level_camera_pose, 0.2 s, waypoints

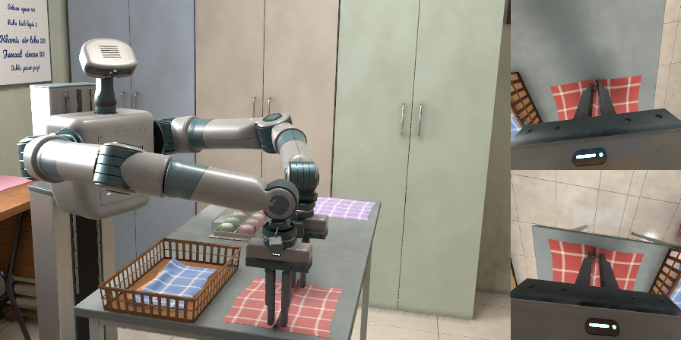R 55 555 1112, 1 100 2, -96 0 26, 17. L 111 555 1311, 0 100 -2, 96 0 -26, 15. Base. Camera 569, 0 21 98, 100 -2 0
R514639528501600502404500526017 L528639578500600498596500474015 B500500500

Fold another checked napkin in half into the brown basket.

R514640528500600502404499526014 L528639578499600498596500474014
